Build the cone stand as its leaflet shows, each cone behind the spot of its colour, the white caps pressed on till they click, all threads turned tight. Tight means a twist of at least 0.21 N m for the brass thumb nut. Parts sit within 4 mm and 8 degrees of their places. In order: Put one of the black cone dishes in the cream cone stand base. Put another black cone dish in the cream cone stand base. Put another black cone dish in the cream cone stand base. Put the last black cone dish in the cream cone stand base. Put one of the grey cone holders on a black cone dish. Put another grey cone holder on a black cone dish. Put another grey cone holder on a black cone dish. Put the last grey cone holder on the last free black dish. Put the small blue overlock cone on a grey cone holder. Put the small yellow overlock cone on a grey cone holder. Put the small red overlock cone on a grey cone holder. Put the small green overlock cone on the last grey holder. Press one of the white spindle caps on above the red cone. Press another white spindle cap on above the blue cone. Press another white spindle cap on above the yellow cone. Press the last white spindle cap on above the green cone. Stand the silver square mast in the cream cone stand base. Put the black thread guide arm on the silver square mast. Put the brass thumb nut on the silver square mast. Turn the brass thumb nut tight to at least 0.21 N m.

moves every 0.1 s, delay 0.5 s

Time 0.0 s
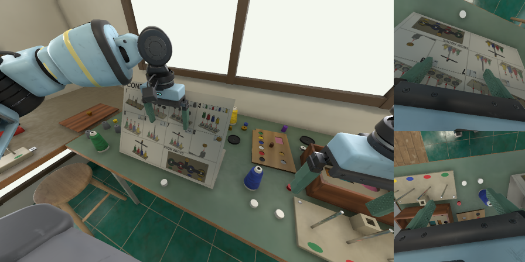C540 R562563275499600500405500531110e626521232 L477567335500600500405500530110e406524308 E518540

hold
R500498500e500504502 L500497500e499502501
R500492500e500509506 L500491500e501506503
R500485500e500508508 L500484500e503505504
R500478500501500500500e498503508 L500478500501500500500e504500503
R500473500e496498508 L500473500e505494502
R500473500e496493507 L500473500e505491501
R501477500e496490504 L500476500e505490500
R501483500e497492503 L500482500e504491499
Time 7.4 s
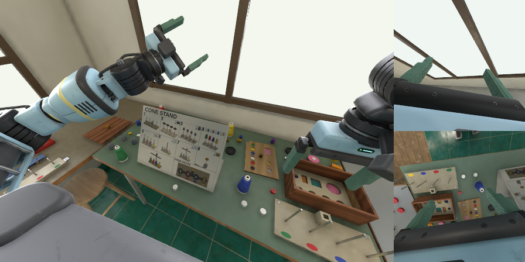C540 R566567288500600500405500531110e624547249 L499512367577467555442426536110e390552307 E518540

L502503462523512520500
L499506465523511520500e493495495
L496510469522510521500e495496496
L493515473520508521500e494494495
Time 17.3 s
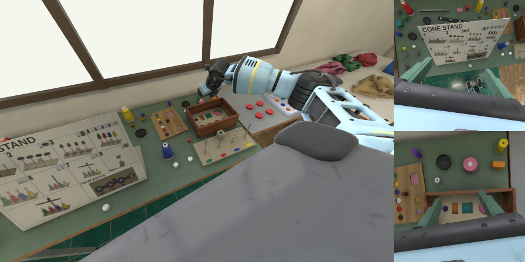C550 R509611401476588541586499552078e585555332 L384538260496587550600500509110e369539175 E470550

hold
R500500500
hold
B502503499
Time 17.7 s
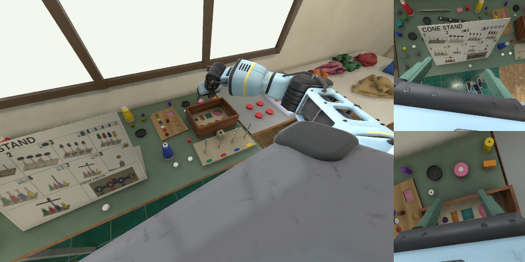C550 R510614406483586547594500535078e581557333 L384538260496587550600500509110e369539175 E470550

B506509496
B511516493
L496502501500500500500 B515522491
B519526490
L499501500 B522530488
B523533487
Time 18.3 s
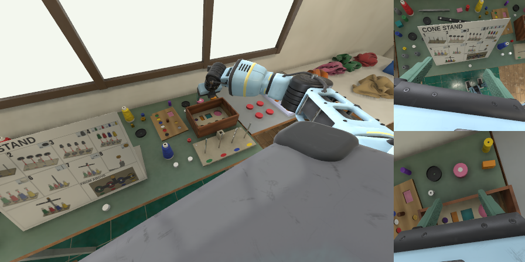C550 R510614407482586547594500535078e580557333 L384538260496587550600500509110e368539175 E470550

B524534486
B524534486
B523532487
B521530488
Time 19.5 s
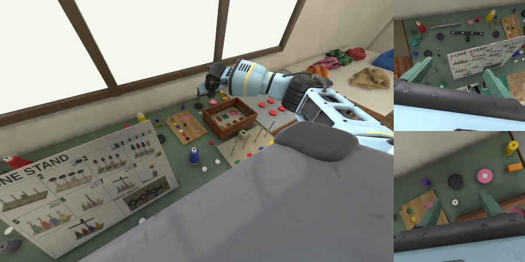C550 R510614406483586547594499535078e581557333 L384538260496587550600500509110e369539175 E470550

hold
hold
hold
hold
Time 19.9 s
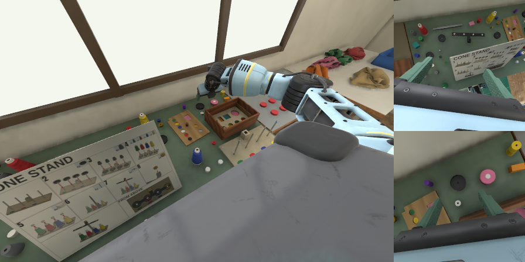C550 R510614406483586547594500535078e581557333 L384538260496587550600500509110e369539175 E470550

R496507508
R491515516
R487523523499500500500
R485526528
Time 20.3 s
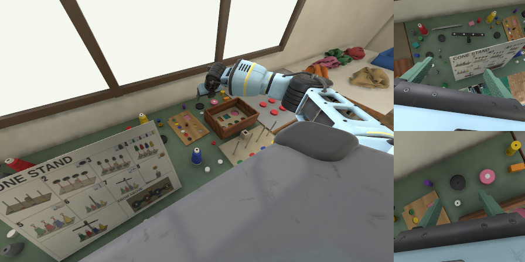C550 R510614406483586547594500535078e581557333 L384538260496587550600500509110e369539175 E470550

R487525523500501500500
R492520514
R497512507
hold
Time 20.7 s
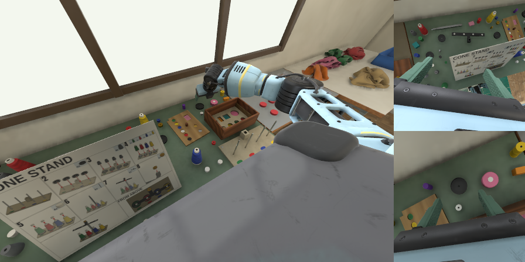C550 R507618411483586547594500535078e576558334 L384538260496587550600500509110e369539175 E470550

hold
hold
R501511503
R501522504
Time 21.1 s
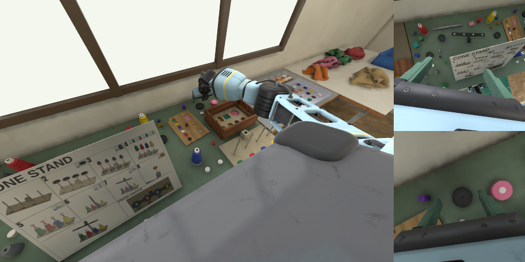C550 R503628419483587547594500534078e560564334 L384538260496587550600500509110e369539175 E470550

R500526503
R499522502500500500460
R499514500500500500460
R500506500500500500460
R501501500500500500460
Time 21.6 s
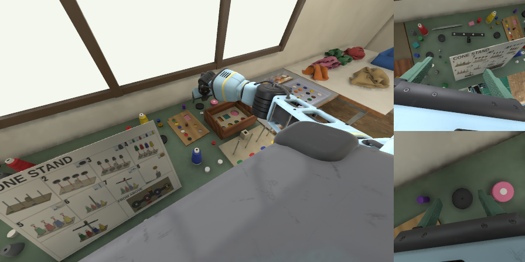C550 R503630421483586547594500534078e557565334 L384538260496587550600500509110e369539175 E470550

R500501500500500500490
R500501500500500500490
R500501500500500500490
hold
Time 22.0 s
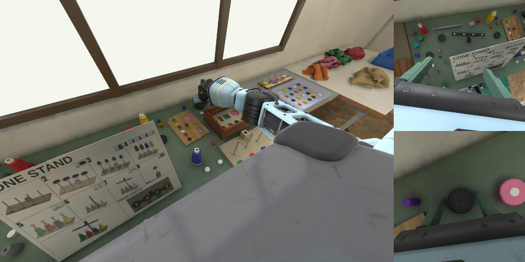C550 R503639421483587547594500534061e551569332 L384538260496587550600500509110e369539175 E470550

hold
R500489500
R501475500
R503459499
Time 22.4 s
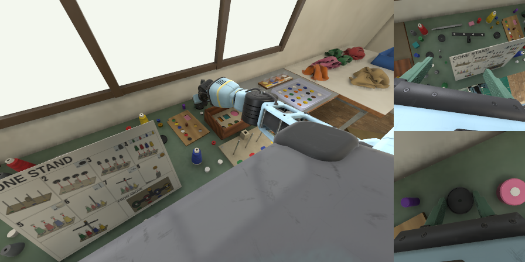C550 R503639421483587547594500534057e551570332 L384538260496587550600500509110e369539175 E470550

R507452495
R518455487500499500500
R530465479500498500500
R539478474499497501500
R543487470499497501500
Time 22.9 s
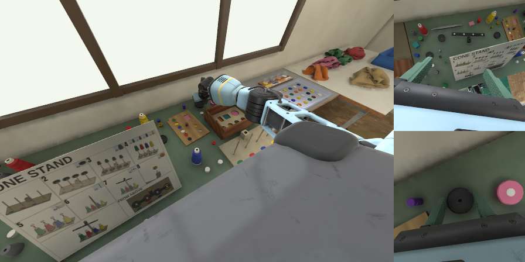C550 R503634421483586547594500534057e555567333 L384538260496587550600500509110e369539175 E470550

R545494468499497500500
R545494468500497500500
R544495469500497500500e550487475
R544495469499498500500
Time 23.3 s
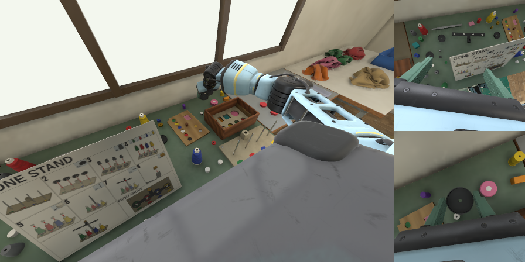C550 R511616416483586548593499536057e574558334 L384538260496587550600500509110e369539175 E470550

R544495468499498500500
R545495468499497500500
R545495468499497500500
R545494469500497500500
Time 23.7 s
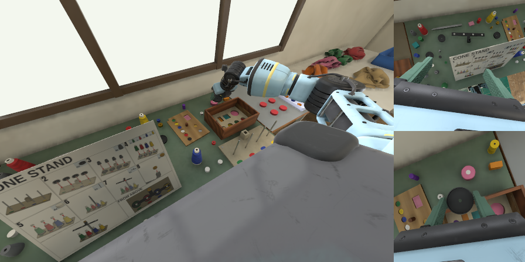C550 R530611403480586547592500540057e599555326 L384538260496587550600500509110e369539175 E470550

R544495469500497500500
R544495469499497500500
R544495468499497500500
R544495469499497500500e521483454
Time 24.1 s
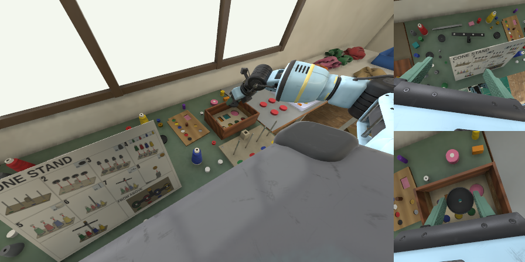C550 R549609389478586545590500543057e618549312 L384538260496587550600500509110e369539175 E470550

R543495470e517485455
R539495472500498500500e512487459
R529498479500498500500
R517502487
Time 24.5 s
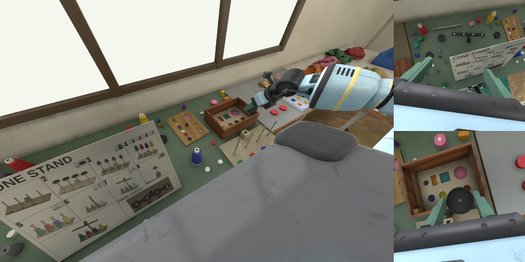C550 R569606376476586545589500546057e632541295 L384538260496587550600500509110e369539175 E470550

R508502495
hold
hold
R500500500
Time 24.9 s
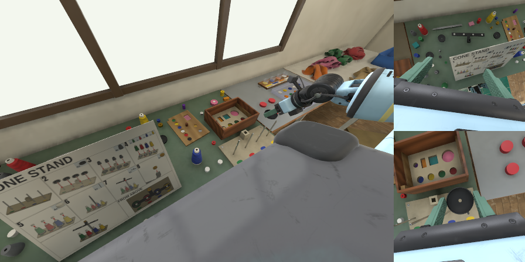C550 R587604363475586544587500549057e640535275 L384538260496586550600500509110e369539175 E470550

hold
R500502498
R500504496
R500504497
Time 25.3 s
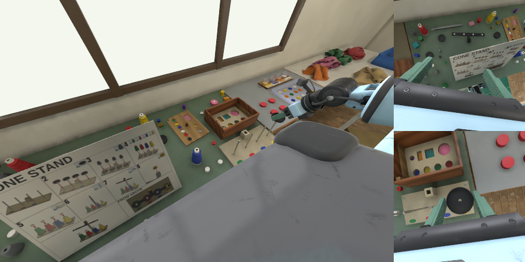C550 R592605359474586543587500550057e641533270 L384538260496587550600500509110e369539175 E470550

hold
R500503500
R500506500
R500508500
R500509500
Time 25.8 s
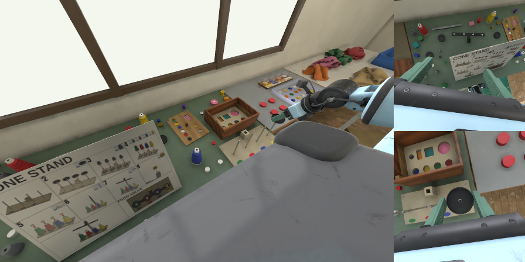C550 R592606358475586543587500550057e641533270 L384538260496587550600500509110e369539175 E470550

R500516500
R500527500
R500539501
R500546500
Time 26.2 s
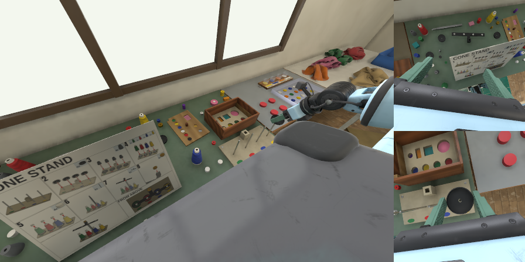C550 R592608358475587543587500550057e641533270 L384538260496587550600500509110e369539175 E470550

R500544500e495512520
R500536500e495513517
R500524500
R500514500
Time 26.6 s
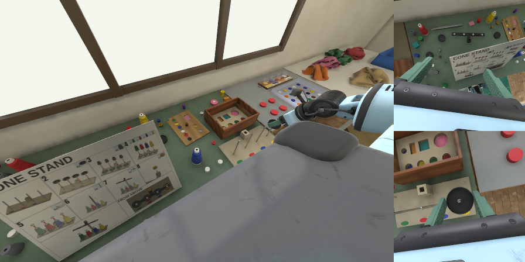C550 R592617358475587543587500550057e640534273 L384538260496587550600500509110e369539175 E470550

R500505500
hold
R500501500
hold
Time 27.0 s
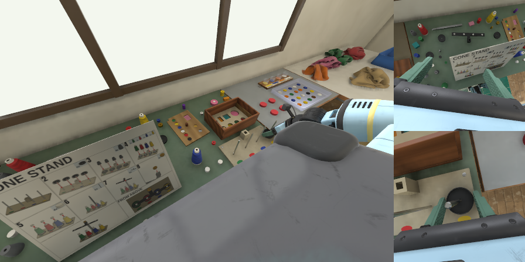C550 R592635358475587543586500550057e638538281 L384538260496587550600500509110e369539175 E470550

R500501500500499500510
hold
hold
hold
R500498500
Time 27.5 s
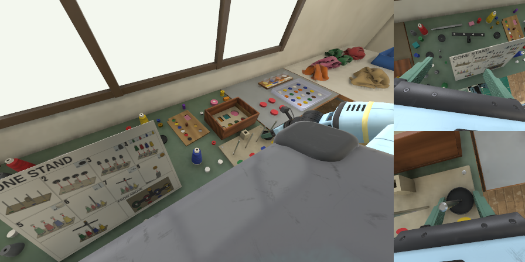C550 R592637358475586543587500550057e638539283 L384538260496587550600500509110e369539175 E470550

R500488500
R500475500
R500461499
R499451499e507490475
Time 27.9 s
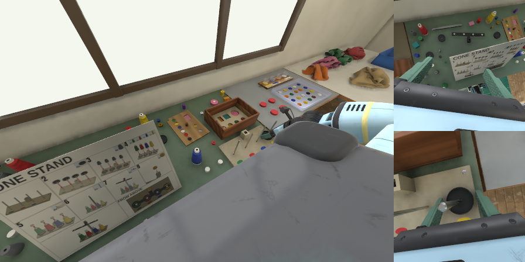C550 R592637358474586543586500551067e638539284 L384538260496587550600500509110e369539175 E470550

R496448500
R489451500500499500511
R475462499499496500500
R460476499499494500500
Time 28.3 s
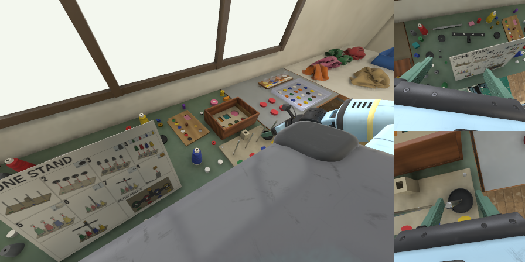C550 R592632358474586543586500551067e638537281 L384538260496587550600500509110e369539175 E470550

R451491499500493500500
R447502499501493500500
R445506499500493500500
R445507499500493500500
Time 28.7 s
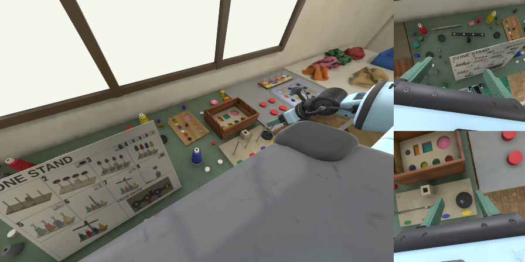C550 R590610358474586543586500551075e641533272 L384538260496587550600500509110e369539175 E470550

R445507498500492500500
R446507498500492500500
R446506498500492500500
R446507498500492501500
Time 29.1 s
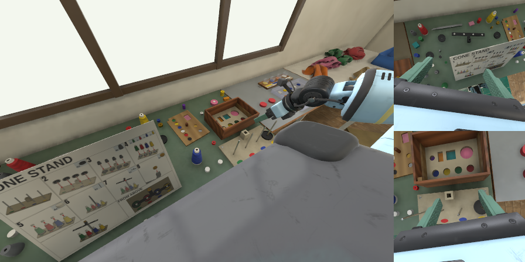C550 R570604357470587540580500560078e638536281 L384538260496587550600500509110e369539175 E470550

R446507498500493501500e467517537
R446506498500493500500e464515536
R445506499501492500500e461514534
R446507498500492500500
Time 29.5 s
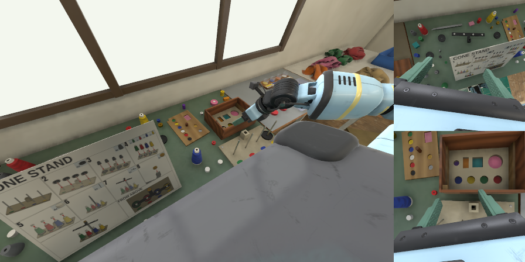C550 R546607356466587536573500569078e630543298 L384538260496587550600500509110e369539175 E470550

R446506498500492500500
R446506498500493501500
R446507497500493501500
R446507497500492500500
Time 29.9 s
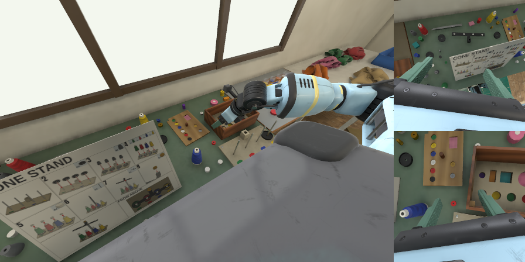C550 R522610355462587532564500577078e616550314 L384538260495587550600500509110e369539175 E470550

R446507498500492500500e451507515
R446506498500492500500
R446506498500492500500
R447508497500493500500
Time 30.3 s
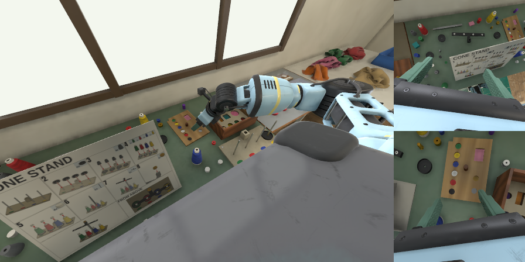C550 R498613354458587527555500584078e598557326 L384538260495587550600500509110e369539175 E470550

R453514498501494501500
R461522498501494501500
R477525499
R492523500
